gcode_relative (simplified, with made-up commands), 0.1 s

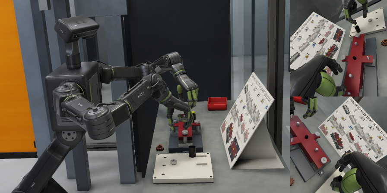R 469 -179 130, 0 0 -100, 92 38 0, 33, tips 15 23 125, 24 71 125, 6 71 125, -10 40 66, -21 39 59. L 496 96 129, 1 0 -100, -65 76 -1, 34, tips 15 -22 124, 24 -71 126, 6 -71 125, -10 -40 66, -22 -39 60. Base. Camera 525 -1689 703, -12 95 -28, 99 10 -7

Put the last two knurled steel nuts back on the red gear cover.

T1 G91 G1 X-4.1 Y-16.0 Z-0.2 A0.0 B0.0 C0.0 S33.5
T2 G91 G1 X-8.8 Y19.7 Z0.6 A0.3 B0.2 C4.0 S34.0
